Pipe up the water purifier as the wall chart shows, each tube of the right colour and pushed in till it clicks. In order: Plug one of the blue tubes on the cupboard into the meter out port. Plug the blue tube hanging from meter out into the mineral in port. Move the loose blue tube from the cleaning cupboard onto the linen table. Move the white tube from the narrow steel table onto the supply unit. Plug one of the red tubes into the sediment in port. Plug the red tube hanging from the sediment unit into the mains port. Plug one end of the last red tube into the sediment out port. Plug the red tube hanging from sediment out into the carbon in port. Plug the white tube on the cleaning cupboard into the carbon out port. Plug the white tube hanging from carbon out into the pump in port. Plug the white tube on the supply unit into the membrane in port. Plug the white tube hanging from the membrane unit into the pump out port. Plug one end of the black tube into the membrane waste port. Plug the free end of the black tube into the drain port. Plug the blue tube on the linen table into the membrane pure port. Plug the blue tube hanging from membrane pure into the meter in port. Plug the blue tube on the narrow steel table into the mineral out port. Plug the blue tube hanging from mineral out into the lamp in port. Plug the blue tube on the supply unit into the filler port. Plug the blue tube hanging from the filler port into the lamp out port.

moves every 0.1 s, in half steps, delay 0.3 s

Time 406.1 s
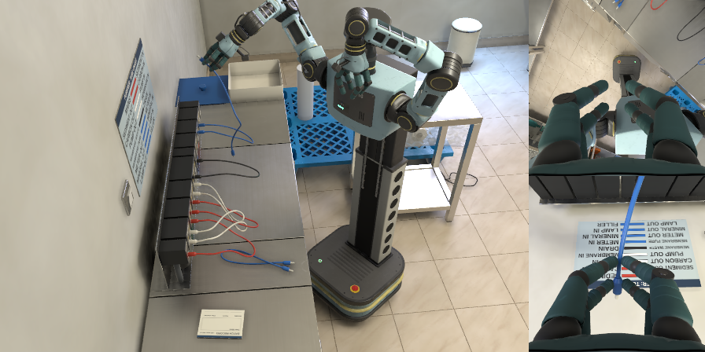C542 R434724654423564496505499400003t518494632i519513632m481514631r481489630e507704725 L554710574500600500435500576021t519519631i519481631m481481631r481519632e620693567

R590598456505494455500
R578614466507494451500
R558628482507492449500
R540638494506492448500
R527646501506494448500
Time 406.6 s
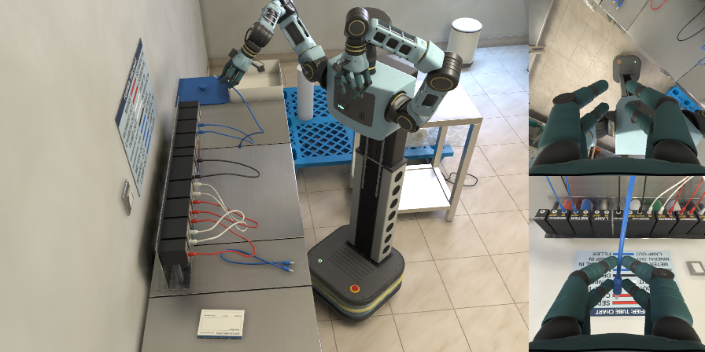C542 R451741645440580496508500400003t518494632i519513632m481514631r481489630e504704722 L554710573500600500435500576021t519519631i519481631m481481631r481519632e620693567

R523648504507494451500
R521648503506494453500
R522646501505496455500
R524646502502496467500
R521646500501498482500
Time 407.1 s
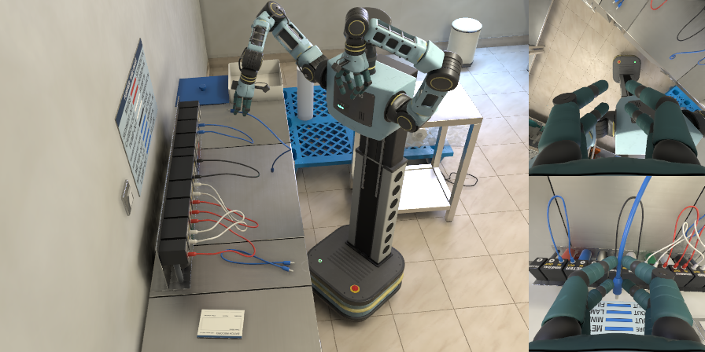C542 R460774644474597498513501401003t518494632i519513632m481514631r481489630e493711719 L554710574500600500435500576021t519519631i519481631m481481631r481519632e620693567

R501642494
R472630480
R436610462
R408590447
R386568437
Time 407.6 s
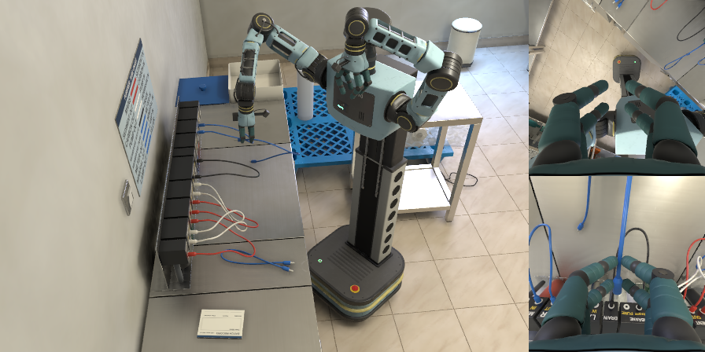C542 R462807643493600500515501401003t518494632i519513632m481514631r481489630e483719712 L554710574500600500435500576021t519519631i519481631m481481631r481519632e620693567

R380552436
R389538452
R408528472
R443514487
R473504494498500504500
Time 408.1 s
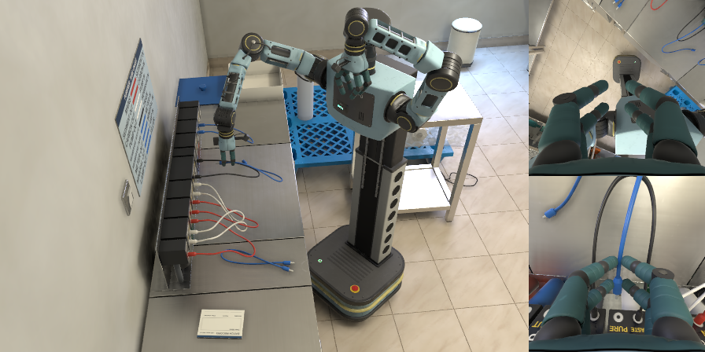C542 R440825631494600500515501401003t518494632i519513632m481514631r481489630e473729692 L554710573500600500435500576021t519519631i519481631m481481631r481519632e620693567

hold
hold
hold
hold
hold
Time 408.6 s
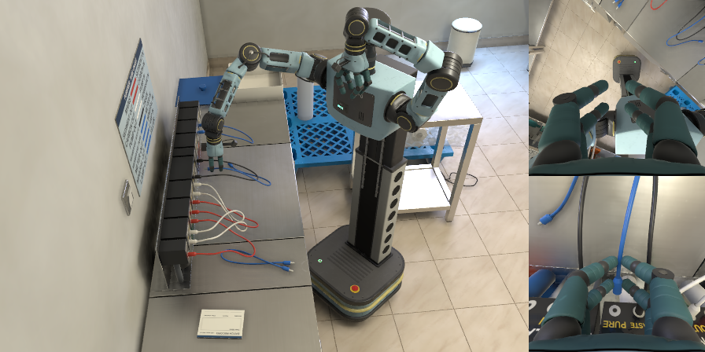C542 R430829629493600499515500401003t518494632i519513632m481514631r481489630e471736685 L554710574500600500435500576021t519519631i519481631m481481631r481519632e620693567

hold
hold
hold
hold
Re498508504
R502498501
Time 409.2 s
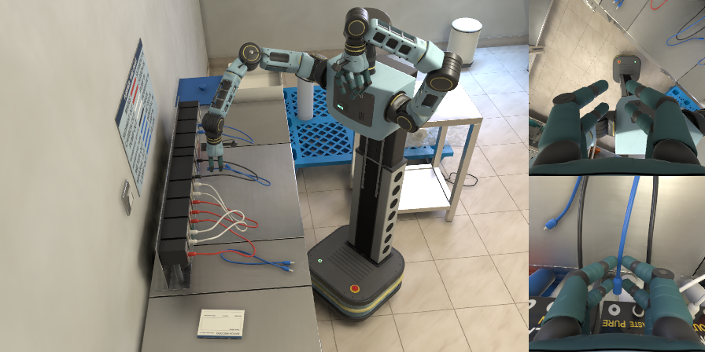C542 R430829629493600499515500401003t518494632i519513632m481514631r481489630e471736685 L554710573500600500435500576021t519519631i519481631m481481631r481519632e620693567

hold
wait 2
R503498504
R502498505 B501501500
R502498508 B502503500
R502498513 B504504500
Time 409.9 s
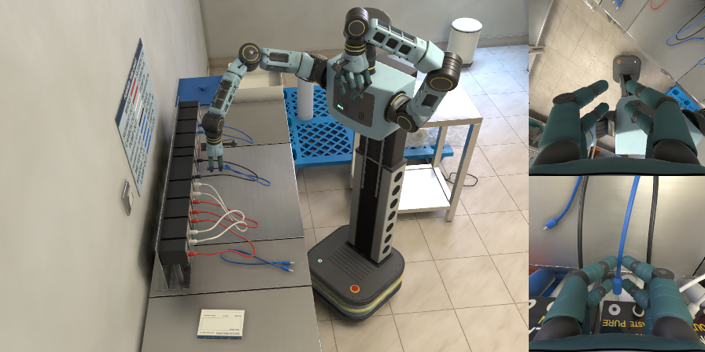C542 R430828629493600499515500401003t518494632i519513632m481514631r481489630e471737686 L554710573500600500435500576021t519519631i519481631m481481631r481519632e620693567

R503498515 B505505500
R501498519 B505507500
R503498524 B506508501
R505496528 B507509501
R503496531 B508510500
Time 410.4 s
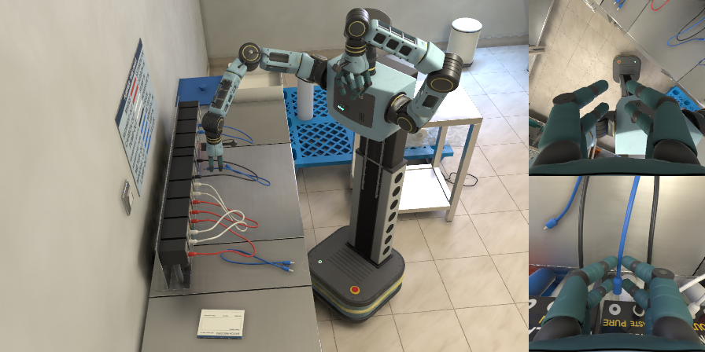C542 R429828629493600499515500401003t518494632i519513632m481514631r481489630e470736685 L554710571500600500435500576021t519519631i519481631m481481631r481519632e620693564

R499498534 B509511500
R500500537 B510511500
R500500537 B510511501
R501498539 B510512501
R503498540 B510513500
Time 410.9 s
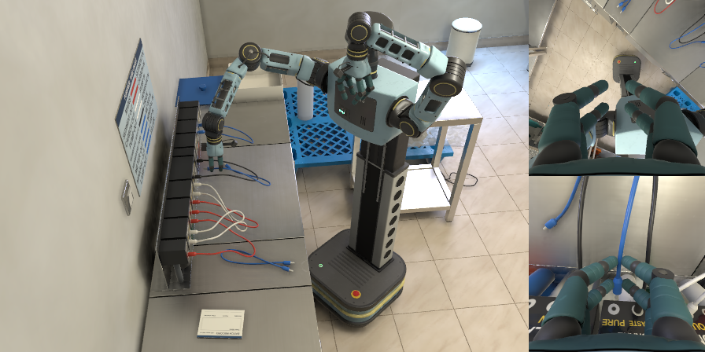C542 R430828628493600499515500401003t518494632i519513632m481514631r481489630e471736684 L555710565500600500435500576021t519519631i519481631m481481631r481519632e621693558

R503496540 B510512500
R503498540 B510512501
R501498539 B510512501
R500500537 B509512500
R501498535 B509511500
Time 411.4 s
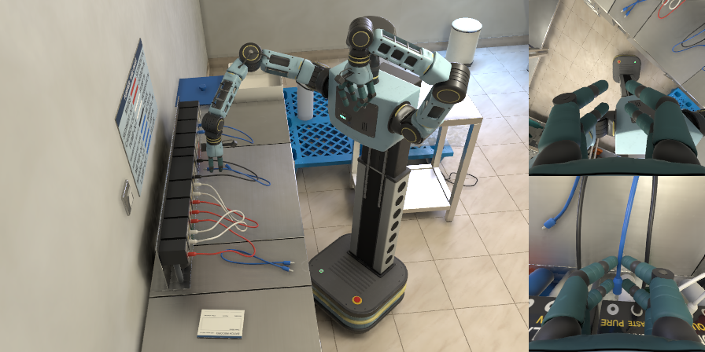C542 R430828628493600499515500401003t518494632i519513632m481514631r481489630e472736683 L555710556500600500435500576021t519519631i519481631m481481631r481519632e621693549

R501498535 B508510500
R502498533 B508509500
R501498530 B507508501
R502498526 B506507501
R503498520 B505506500
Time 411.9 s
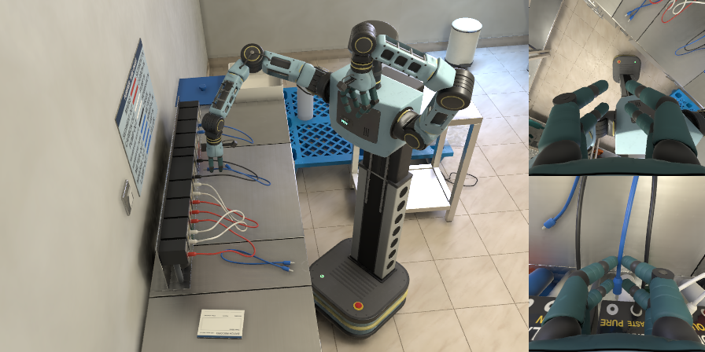C542 R430828628493600499515500401003t518494632i519513632m481514631r481489630e474736683 L555710548500600500434500576021t519519631i519481631m481481631r481519632e621693541

R502500517 B504505500
R502498513 B503504500
R502498508500502500500
hold
R503498504
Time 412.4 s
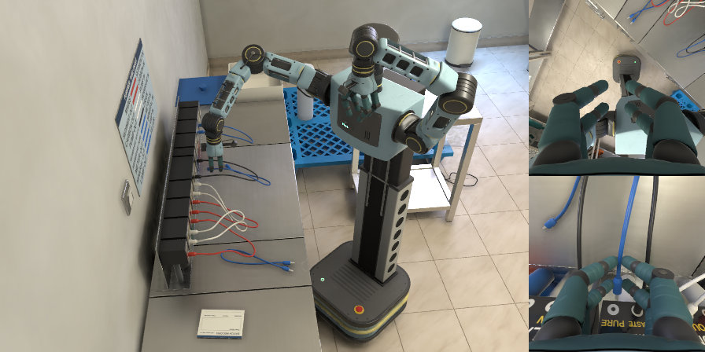C542 R430828628493600499515500401003t518494632i519513632m481514631r481489630e476737682 L555710543500600500434500575021t519519631i519481631m481481631r481519632e622693536

hold
hold
hold
hold
hold
